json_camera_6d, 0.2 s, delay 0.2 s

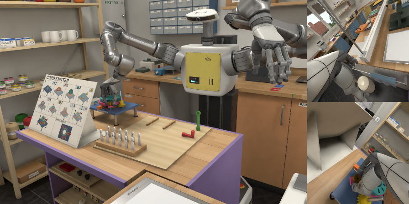R -230 0 1376, 5 95 30, -89 -9 44, 17, tips 15 26 133, 17 72 135, 7 48 68, -12 46 60. L 323 -80 768, 5 95 30, -14 -29 95, 104, tips 9 10 133, 25 -112 135, 7 -113 135, -11 -113 131. Base. Camera 1362, -5 -95 -30
{"right": {"position": [-0.230, 0.000, 1.376], "rotation": [-0.451, 0.286, -0.845, -0.891, -0.093, 0.444], "gripper": 0.017, "thumb": [0.015, 0.026, 0.133], "index": [0.017, 0.072, 0.135], "middle": [0.007, 0.048, 0.068], "ring": [-0.012, 0.046, 0.060]}, "left": {"position": [0.323, -0.080, 0.768], "rotation": [-0.988, 0.092, -0.121, -0.143, -0.287, 0.947], "gripper": 0.104, "thumb": [0.009, 0.010, 0.133], "index": [0.025, -0.112, 0.135], "middle": [0.007, -0.113, 0.135], "ring": [-0.011, -0.113, 0.131]}, "base": [0.000, 0.000, 0.000]}

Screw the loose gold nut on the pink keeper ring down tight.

{"right": {"position": [-0.230, 0.000, 1.376], "rotation": [-0.451, 0.286, -0.845, -0.891, -0.093, 0.444], "gripper": 0.017, "thumb": [0.015, 0.027, 0.134], "index": [0.017, 0.072, 0.135], "middle": [0.007, 0.047, 0.078], "ring": [-0.011, 0.044, 0.070]}, "left": {"position": [0.323, -0.080, 0.768], "rotation": [-0.988, 0.092, -0.121, -0.143, -0.287, 0.947], "gripper": 0.104, "thumb": [0.009, 0.010, 0.133], "index": [0.025, -0.112, 0.135], "middle": [0.007, -0.113, 0.135], "ring": [-0.011, -0.113, 0.131]}, "base": [0.000, 0.000, -0.001]}
